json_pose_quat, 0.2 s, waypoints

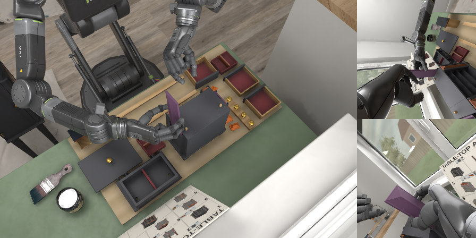R 637 -92 1063, 1 100 -2, 99 -1 13, 51, tips 14 13 124, 23 79 125, 6 80 125, -10 42 57, -21 39 53. L 588 -6 1127, 71 0 -71, -1 100 0, 14, tips 15 -26 124, 16 -67 125, 6 -44 74, -10 -40 66, -22 -39 60. Base. Camera 967 -325 1887, -34 26 -90, 59 81 1
{"right": {"position": [0.637, -0.092, 1.063], "rotation": [0.458, -0.472, -0.536, -0.529], "gripper": 0.051, "thumb": [0.014, 0.013, 0.124], "index": [0.023, 0.079, 0.125], "middle": [0.006, 0.080, 0.125], "ring": [-0.010, 0.042, 0.057], "little": [-0.021, 0.039, 0.053]}, "left": {"position": [0.588, -0.006, 1.127], "rotation": [0.381, -0.003, 0.924, 0.001], "gripper": 0.014, "thumb": [0.015, -0.026, 0.124], "index": [0.016, -0.067, 0.125], "middle": [0.006, -0.044, 0.074], "ring": [-0.010, -0.040, 0.066], "little": [-0.022, -0.039, 0.060]}, "base": [0.000, 0.000, 0.000]}

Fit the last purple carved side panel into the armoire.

{"right": {"position": [0.641, -0.093, 1.058], "rotation": [0.470, -0.484, -0.526, -0.519], "gripper": 0.037, "thumb": [0.016, 0.028, 0.122], "index": [0.023, 0.073, 0.124], "middle": [0.006, 0.071, 0.123], "ring": [-0.011, 0.042, 0.057], "little": [-0.020, 0.038, 0.053]}, "left": {"index": [0.015, -0.067, 0.125], "middle": [0.006, -0.044, 0.075], "ring": [-0.010, -0.040, 0.067], "little": [-0.021, -0.039, 0.060]}}
